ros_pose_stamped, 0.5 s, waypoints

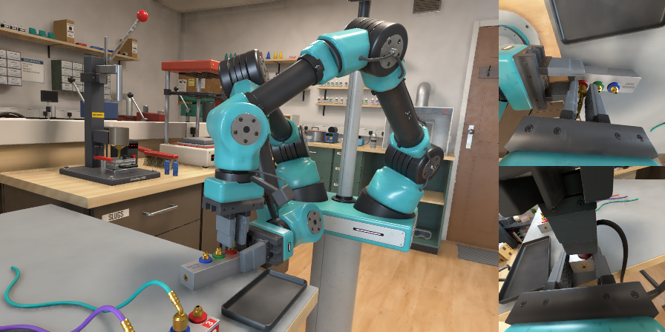R 694 -10 23, 96 -24 -12, -25 -97 0, 35. L 704 -18 59, 1 0 -100, 94 -34 1, 15. Camera 1176 273 268, -86 -48 -15, -50 87 6
right_pose: {position: {x: 0.6936, y: -0.0096, z: 0.0225}, orientation: {x: 0.743, y: -0.093, z: 0.658, w: 0.082}}
right_gripper: {position: 0.0347}
left_pose: {position: {x: 0.7036, y: -0.0184, z: 0.0592}, orientation: {x: 0.819, y: 0.574, z: 0.001, w: 0.003}}
left_gripper: {position: 0.0152}

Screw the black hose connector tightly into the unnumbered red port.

right_pose: {position: {x: 0.6939, y: -0.0096, z: 0.0225}, orientation: {x: 0.742, y: -0.093, z: 0.659, w: 0.082}}
right_gripper: {position: 0.0004}
left_pose: {position: {x: 0.7037, y: -0.0183, z: 0.0594}, orientation: {x: 0.917, y: 0.398, z: 0.001, w: 0.002}}
left_gripper: {position: 0.0302}
